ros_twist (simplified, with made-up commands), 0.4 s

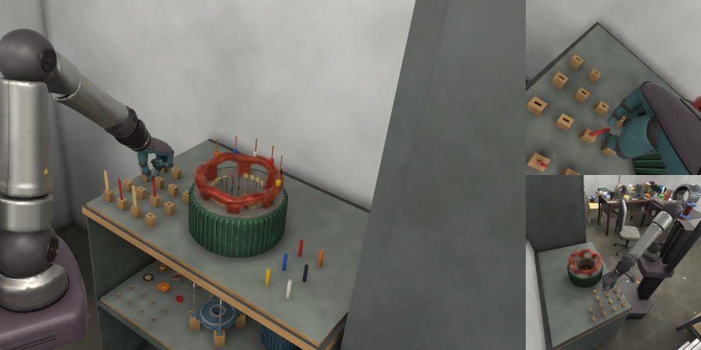R 421 326 117, 0 0 -100, 90 43 0, 3, tips 15 34 124, 16 60 126, 6 43 75, -10 40 66, -22 39 60. Base. Camera 18 -918 951, 43 72 -54, 88 -47 7

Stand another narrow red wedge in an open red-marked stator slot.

twist: {linear: {x: -0.002, y: 0.000, z: -0.015}, angular: {x: 0.00, y: 0.00, z: 0.00}}
gripper: {position: 0.000}
thumb: {thumb_x: 0.000, thumb_y: 0.009, thumb_z: 0.000}
index: {index_x: 0.002, index_y: -0.010, index_z: -0.002}
middle: {middle_x: 0.000, middle_y: 0.000, middle_z: 0.000}
ring: {ring_x: 0.000, ring_y: 0.000, ring_z: 0.000}
little: {little_x: 0.000, little_y: 0.000, little_z: 0.000}
cmd_vel: {linear: {x: 0.000, y: 0.000}, angular: {z: 0.000}}
